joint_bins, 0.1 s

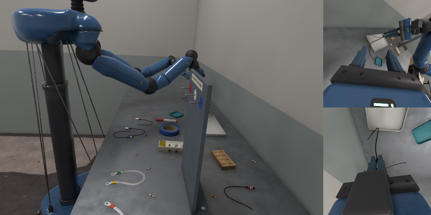R joints -12 54 74 1 -104 108, 744 -70 195, 39 10 -92, -92 11 -38, 9. L joints 12 52 62 69 -97 147, 730 144 234, 23 -90 -37, -75 -41 52, 56. Torso joints 606. Base. Camera 135 -1260 520, 27 90 -34, 96 -27 5

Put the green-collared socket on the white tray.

134 126 125 127 124 140 1 128 128 128 128 128 128 151 128 128 128 128
